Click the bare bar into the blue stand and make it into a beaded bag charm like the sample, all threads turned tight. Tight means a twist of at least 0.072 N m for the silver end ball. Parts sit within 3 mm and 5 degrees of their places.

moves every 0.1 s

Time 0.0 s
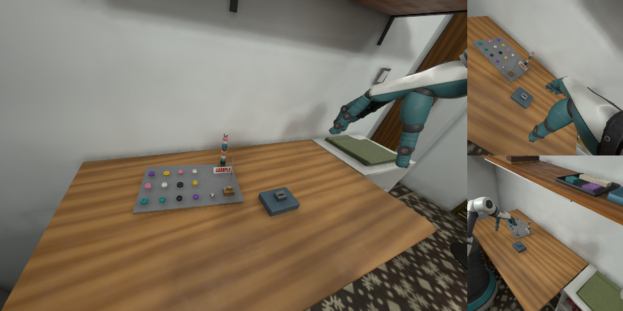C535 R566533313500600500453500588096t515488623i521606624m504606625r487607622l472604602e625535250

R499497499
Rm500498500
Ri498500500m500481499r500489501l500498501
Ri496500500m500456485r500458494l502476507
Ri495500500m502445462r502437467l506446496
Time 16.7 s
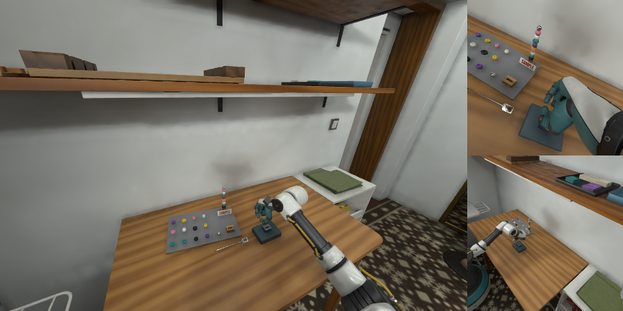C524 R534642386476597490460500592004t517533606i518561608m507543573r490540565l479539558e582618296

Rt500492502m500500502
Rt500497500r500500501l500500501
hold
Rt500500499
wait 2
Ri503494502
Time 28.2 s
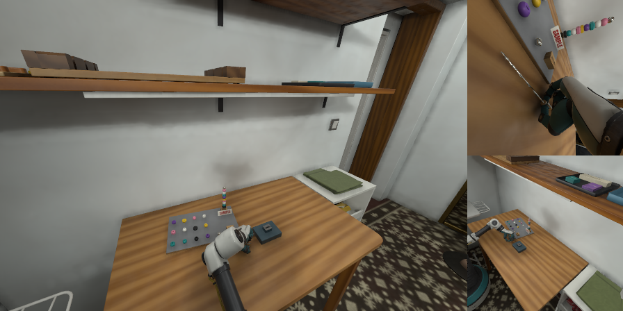C524 R522660368553584508485500599000t518538606i523552607m507545563r490543556l478542551e526644270

R500483499499499508500t500504498i497497497
R501482499498498514500t501504498
R502482500497497517500i499497498
R503482500497496518500
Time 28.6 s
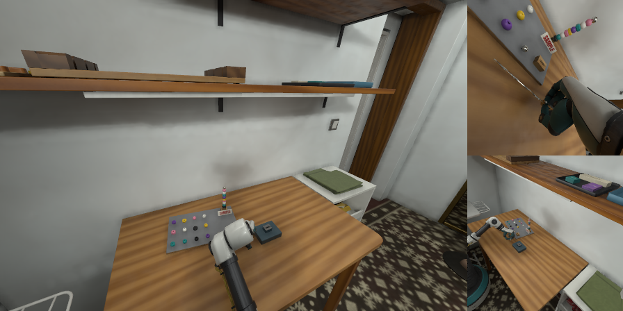C524 R522654368538592507482500598000t518538606i519553607m507545563r490543556l478542551e531644274

R504483501497496519500i501496498
R506485502497496519500t501505497i501495497
R508486503496497518500t501506496i501494496
R510487504496497518500t501508496i501493496
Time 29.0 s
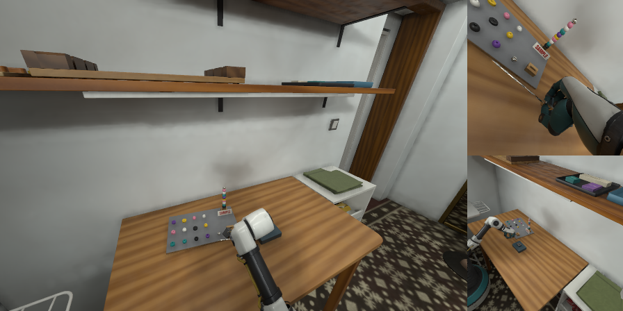C524 R523649369513599503477500597000t518538606i519553607m507545563r490543556l478542551e549641281

R512489505496496519500i502492495
R513491505495496519500t502510495i502491495
R513492505495496519500
R513493505495497518500t502510495i501490494
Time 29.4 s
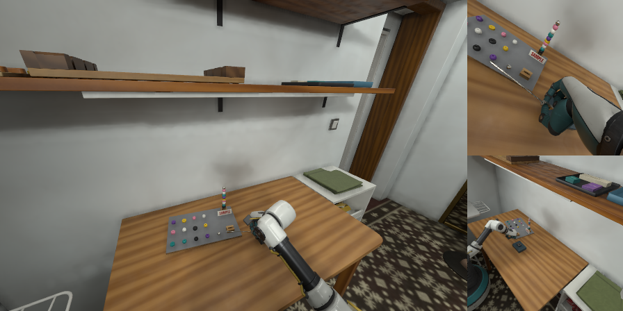C524 R527646371488599496471500596000t517538606i519553607m507545563r490543556l478542551e578630286

R513493506494497519500
R513493506494497519500
R514493507495496519500
R514494507495497519500
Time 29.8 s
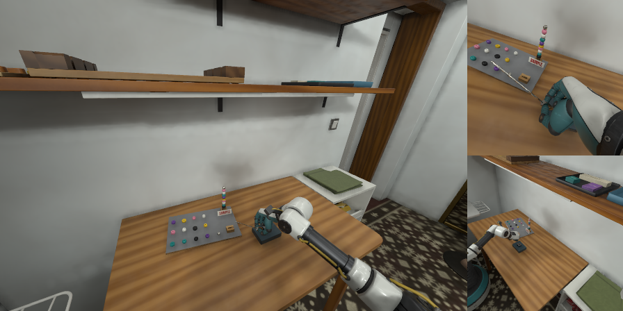C524 R531643373464592486466501594000t517538606i519553608m507545563r490543556l478542551e599610288

R515495508494497518500
R515497508494497518500
R514498509494497518500
R514499508493497518500
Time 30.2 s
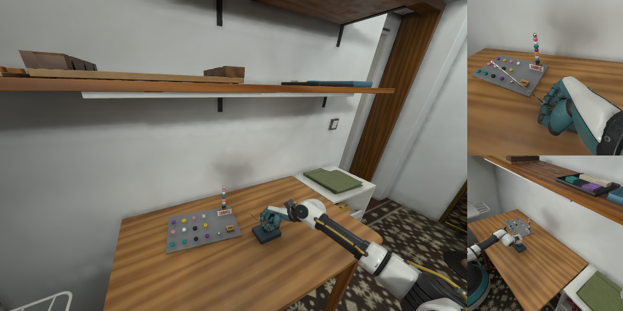C524 R536642376443578476462500592000t517538606i519553608m507545563r490543556l478542551e603600290

R513501507493497517500
R512503507493497517500t503509495i502491494
R509503505494497514500t503508496i502492495
R505501502496498509500t502505498i501495497
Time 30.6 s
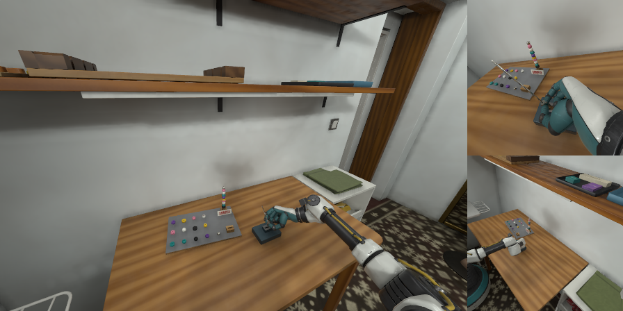C524 R541643379428560467458500591000t518538606i520553608m507545563r490543556l478542551e597605294

R503500500498499504500
hold
R500498499
R500498499
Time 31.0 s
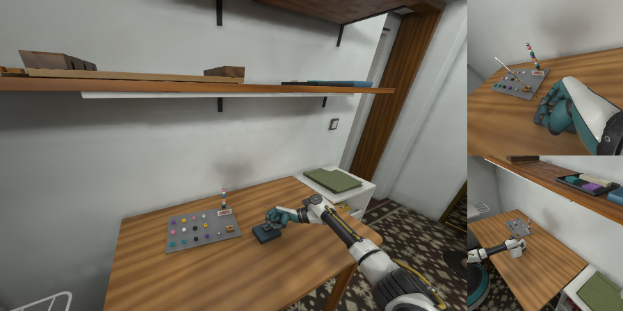C524 R542643379426557465457500590000t518538606i519553608m507545563r490543556l478542551e595606295

hold
hold
R499499499
R498500502500502503500
R496502505501503505500
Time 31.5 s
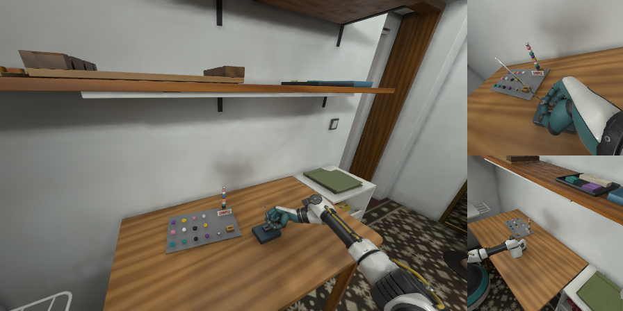C524 R542644380425556465458499591000t518538606i519553608m507545563r490543556l478542551e595606296

R495503507501504505500
R494504507501503504500
R496503504501502503500
R498503501
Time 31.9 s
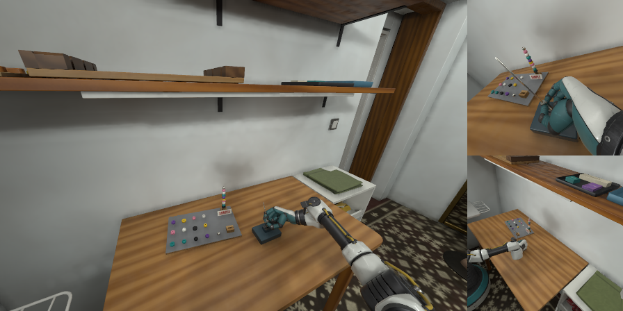C524 R540646383420552469462496592000t518538606i519553608m507545563r490543556l478542551e591609297

hold
hold
R500498498
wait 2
R499498499
hold
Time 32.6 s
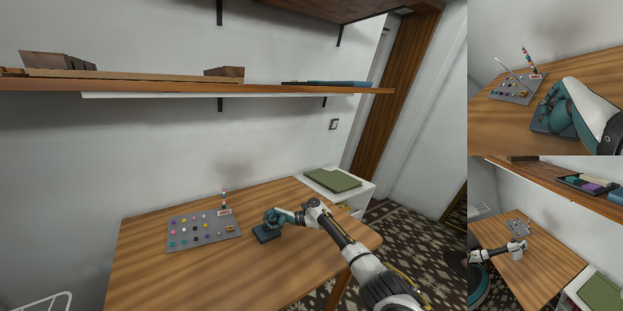C524 R540647383420551469462496592000t518538606i519553608m507545563r490543556l478542551e591609297

R499499499
R499500498
R499501498
R499502498
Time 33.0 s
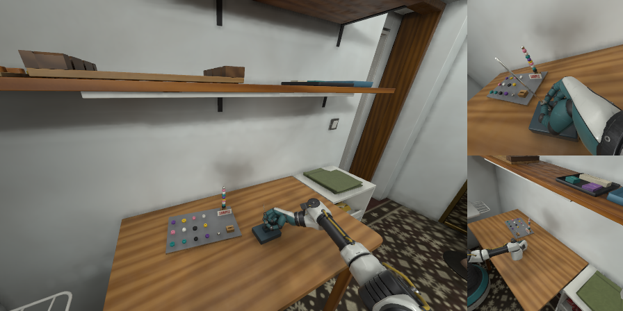C524 R539647383420551469462496592000t518538606i519553608m507545563r490543556l478542551e590610297

R500502499
R500502499499500500500
R500502499
R501503499
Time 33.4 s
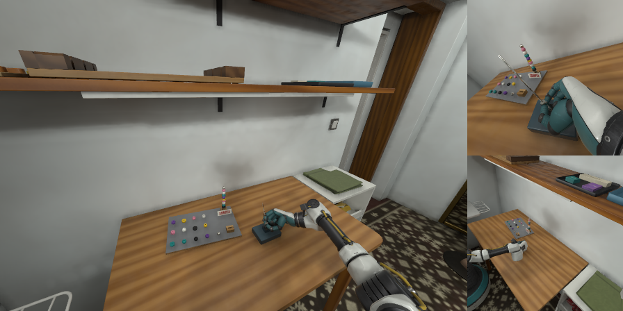C524 R540649384420551469462496592000t518537606i519553608m507545563r490543556l478542551e589611298

R499498499t501506497i502494496
R499497498t501507496i502493495
hold
hold
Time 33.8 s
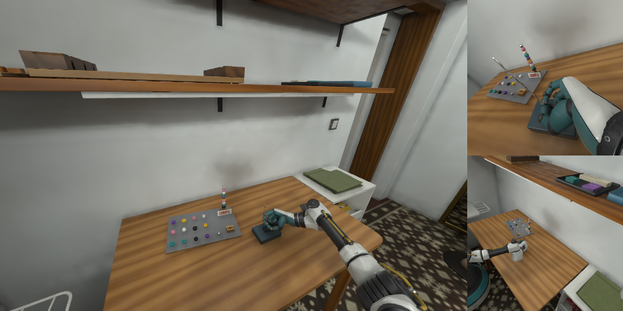C524 R540649383420551469462496592000t519537606i522552607m507545563r490543556l478542551e589610297

hold
hold
hold
hold
R500498499
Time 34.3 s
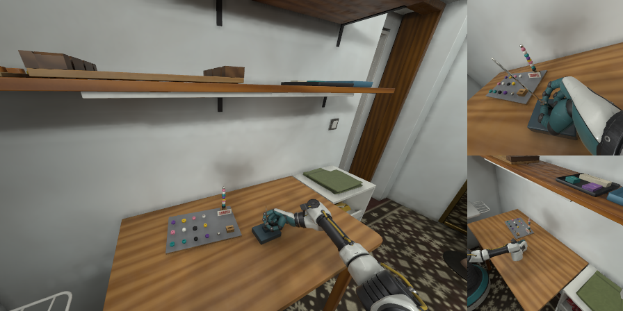C524 R540649383420551469462496592000t519537606i522552607m507545563r490543556l478542551e589610297

hold
R501499499501500499500t501507497i498494496
R501499500502500497500
R501500500503500494500t501505498i499496497
